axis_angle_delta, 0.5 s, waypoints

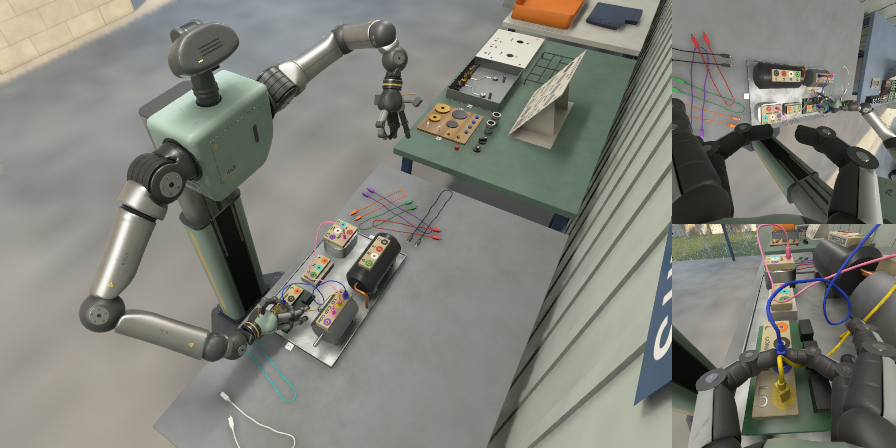R 341 -153 53, 2 94 -34, 100 -1 2, 4, tips 0 -14 129, 23 78 145, 0 8 131, -23 77 145. L 424 329 414, 23 -52 -83, -7 -85 52, 22, tips 0 21 129, 23 -103 129, 0 -19 130, -23 -100 132. Base. Camera 905 -640 1247, -38 54 -75, 84 55 -4

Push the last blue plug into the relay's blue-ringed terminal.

right position: -0.1 0.0 -1.4; rotation: -0.92 -0.39 -0.01 1.0; gripper: 0.0; thumb: 0.0 2.3 -1.8; index: 0.0 0.1 0.0; middle: 0.0 -3.3 -3.1; ring: 0.0 0.1 -0.1
left position: 0.0 0.0 0.0; gripper: 2.2; thumb: 0.0 0.0 0.0; index: 0.0 0.1 0.0; middle: 0.0 0.0 0.0; ring: 0.0 -0.4 -0.4
base: 0.0 0.0 0.0
